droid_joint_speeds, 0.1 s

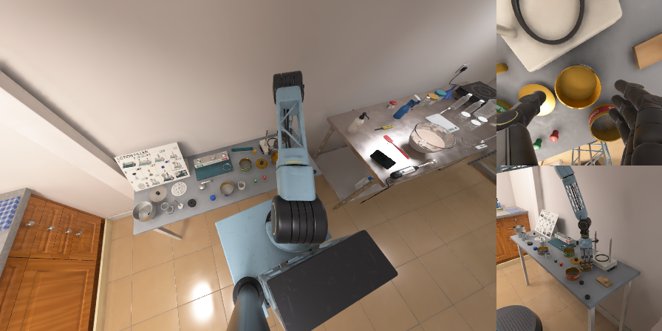R joints 24 75 -11 89 33 19 68, 628 -356 97, 0 0 -100, -59 -81 0, 122, tips 0 -74 176, 30 71 178, 0 71 178, -30 71 178. Torso joints 845. Camera 3 176 1201, 48 -20 -85, -39 -92 0

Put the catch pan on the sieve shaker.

[-0.01, 0.07, 0.00, -0.07, 0.01, 0.01, 0.02, 0.21, 0.000, 0.023, 0.001, 0.000, -0.017, 0.000, 0.000, -0.017, 0.000, 0.000, -0.017, 0.000, -0.001]
